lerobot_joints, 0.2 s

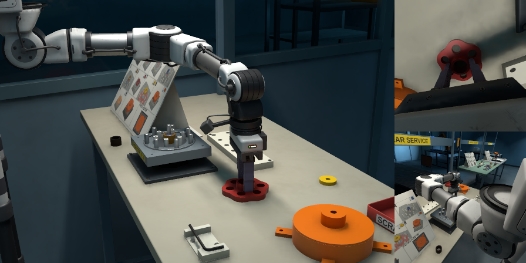R joints 8 89 97 79 -90 -83 106, 645 -440 26, 1 1 -100, 23 97 1, 41. Torso joints 675. Base. Camera 176 -1305 490, 36 87 -33, 92 -39 -3
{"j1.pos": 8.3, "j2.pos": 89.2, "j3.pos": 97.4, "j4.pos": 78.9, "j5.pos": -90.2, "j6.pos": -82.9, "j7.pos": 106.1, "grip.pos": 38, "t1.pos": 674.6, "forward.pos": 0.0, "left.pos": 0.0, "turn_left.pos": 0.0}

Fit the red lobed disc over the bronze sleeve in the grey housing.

{"j1.pos": 7.3, "j2.pos": 90.6, "j3.pos": 96.6, "j4.pos": 80.8, "j5.pos": -91.3, "j6.pos": -83.7, "j7.pos": 105.3, "grip.pos": 30, "t1.pos": 677.4, "forward.pos": -0.1, "left.pos": -0.1, "turn_left.pos": 0.0}
